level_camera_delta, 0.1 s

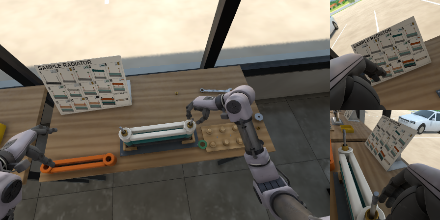R 126 651 273, -26 91 -31, -79 -1 61, 28, tips 15 23 124, 22 66 125, 5 66 125, -12 43 56, -28 40 51. L -383 538 123, 19 98 6, 30 0 -95, 96, tips 15 12 123, 26 -105 124, 5 -106 125, -16 -106 122, -40 -102 103. Base. Head -17 64. Camera 874, 0 90 44, 100 0 0

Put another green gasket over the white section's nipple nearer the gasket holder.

R516481520500500500506t500499500i501505500m500504500r500499504l501498505 L500500500 B500500500 E500500
